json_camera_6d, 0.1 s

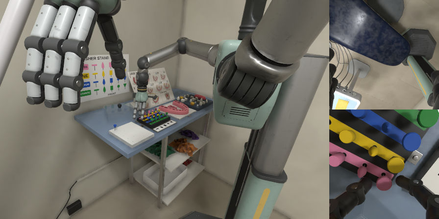R -146 25 1103, -6 94 33, -9 32 -94, 32, tips 0 -26 145, 23 94 136, 0 24 147, -23 96 135. L -100 -44 250, -7 92 39, 25 -36 90, 126, tips 0 76 145, 23 -74 147, 0 -74 147, -23 -74 147. Base. Camera 520, 7 -92 -39
{"right": {"position": [-0.146, 0.025, 1.103], "rotation": [0.993, 0.091, -0.069, -0.095, 0.322, -0.942], "gripper": 0.032, "thumb": [0.000, -0.026, 0.145], "index": [0.023, 0.094, 0.136], "middle": [0.000, 0.024, 0.147], "ring": [-0.023, 0.096, 0.135]}, "left": {"position": [-0.100, -0.044, 0.250], "rotation": [-0.966, -0.157, 0.207, 0.251, -0.360, 0.899], "gripper": 0.126, "thumb": [0.000, 0.076, 0.145], "index": [0.023, -0.074, 0.147], "middle": [0.000, -0.074, 0.147], "ring": [-0.023, -0.074, 0.147]}, "base": [0.000, 0.000, 0.000]}

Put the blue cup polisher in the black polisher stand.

{"right": {"position": [-0.146, 0.024, 1.102], "rotation": [0.993, 0.091, -0.069, -0.095, 0.322, -0.942], "gripper": 0.032, "thumb": [0.000, -0.026, 0.144], "index": [0.023, 0.101, 0.130], "middle": [0.000, 0.025, 0.147], "ring": [-0.023, 0.101, 0.130]}, "left": {"position": [-0.100, -0.044, 0.250], "rotation": [-0.966, -0.158, 0.206, 0.251, -0.360, 0.899], "gripper": 0.126, "thumb": [0.000, 0.076, 0.145], "index": [0.023, -0.074, 0.147], "middle": [0.000, -0.074, 0.147], "ring": [-0.023, -0.074, 0.147]}, "base": [0.000, 0.000, 0.000]}
